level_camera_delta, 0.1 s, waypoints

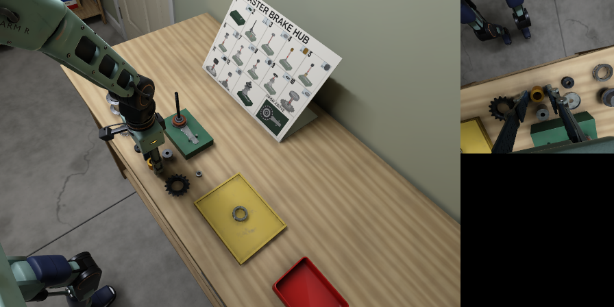R -162 695 411, -1 100 1, -62 -1 79, 45. Base. Camera 1573, 7 84 54, 100 -8 0

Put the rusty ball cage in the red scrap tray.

R500488500499500500500 B500500500
